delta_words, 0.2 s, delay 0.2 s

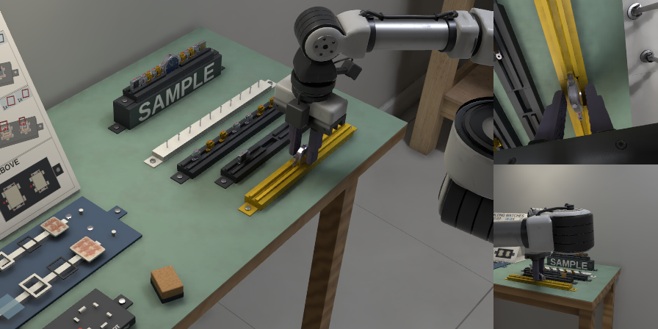R 149 834 1075, 0 100 1, 78 0 -62, 24. Camera 1688, 4 63 78, 100 -7 0

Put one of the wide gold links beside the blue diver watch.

R left 5 up 34 away 11 close 6
